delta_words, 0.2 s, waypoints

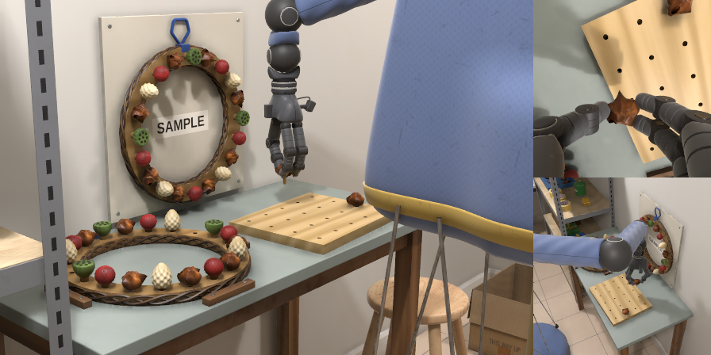R 44 427 1785, 1 100 -2, 45 -2 -89, 28, tips 0 -26 176, 15 25 178, -15 24 178. Base. Camera 546, 0 25 97, 100 0 0

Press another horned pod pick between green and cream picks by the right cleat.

R left 46 down 1 near 50 cw 12 close 15t500515495i500490497m500487497 B500500500
